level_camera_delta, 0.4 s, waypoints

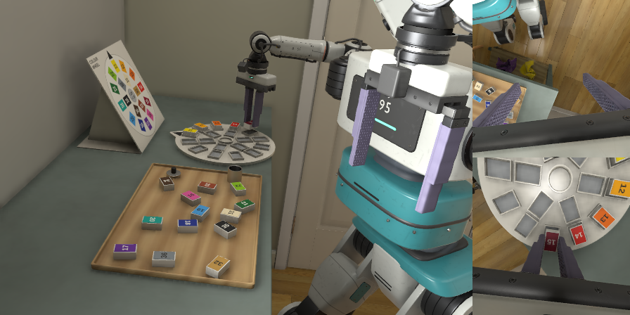R 92 496 1386, 0 100 0, -73 0 69, 26. L 237 266 554, 0 100 0, 41 0 -91, 128. Base. Camera 551, 3 41 91, 100 -8 0

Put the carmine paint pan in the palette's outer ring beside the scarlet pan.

R500508500500501500496 L500500500 B500500500
